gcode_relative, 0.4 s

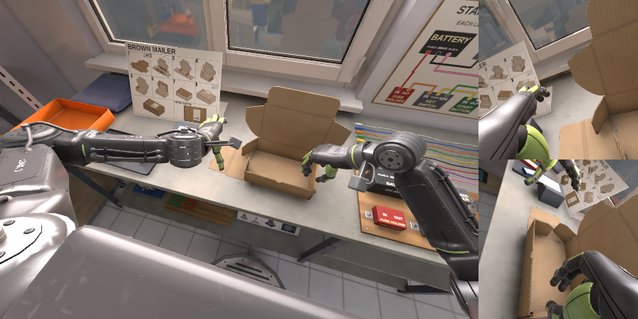R 423 -117 122, -1 0 -100, 50 86 -1, 21, tips 15 31 123, 24 66 125, 6 66 125, -10 40 65, -21 39 59. L 448 175 138, 28 -18 -94, -94 -27 -23, 96, tips 15 36 106, 21 -130 107, 4 -130 108, -13 -131 105, -31 -125 84. Base. Head 16 54. Camera 92 20 595, 56 16 -81, 28 -96 0

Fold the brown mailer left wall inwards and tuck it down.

T1 G91 G1 X-5.9 Y13.2 Z-0.8 A-0.8 B-0.3 C-16.0 S26.1
